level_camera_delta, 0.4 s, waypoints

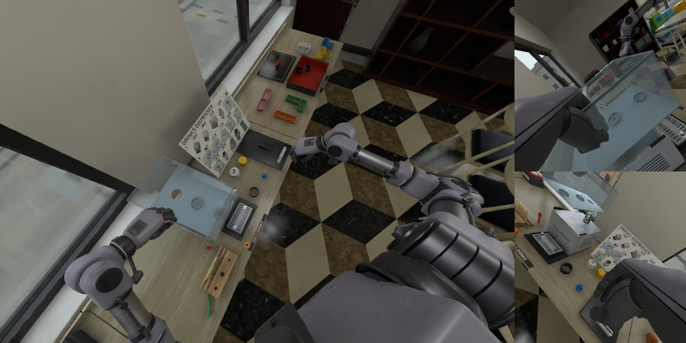R 190 694 352, 1 100 0, -98 0 19, 16, tips 15 31 125, 22 62 125, 5 62 125, -11 40 66, -27 37 59. L -291 606 74, 14 95 28, -47 31 -83, 0, tips 15 -39 124, 21 -51 125, 5 -50 124, -11 -49 122, -29 -53 109. Base. Camera 942, 0 92 39, 100 0 0

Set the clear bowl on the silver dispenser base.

R498500500500500501501t500500500i500500500m500500500r500500500l500500500 L537514531504499499500t508456472i498521488m500509494r501508496l497500500 B500500500
